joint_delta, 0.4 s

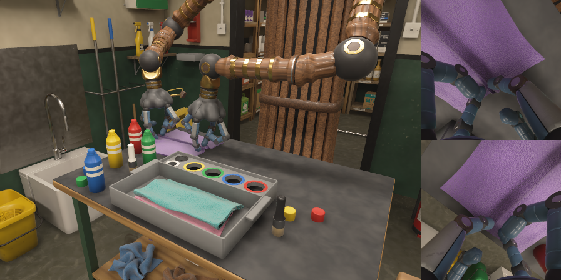R joints 96 57 -123 114 51 -74 31, 434 -383 23, 1 12 -99, 100 -1 1, 18, tips 0 -5 176, 34 0 132, 1 32 183, -34 0 132. L joints 14 43 -99 96 42 -81 86, 436 -172 24, 1 -12 -99, -100 0 -1, 12, tips 0 5 176, 35 0 132, 1 -26 184, -34 0 132. Torso joints 504. Base. Camera 1231 398 428, -77 -52 -37, -56 83 0

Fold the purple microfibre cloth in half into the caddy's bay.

R502499495497503500498486t500500500i500500501m500491499r500500501 L498496498498503499502488t500501501i500500500m499511496r500500501 T499 B500500500
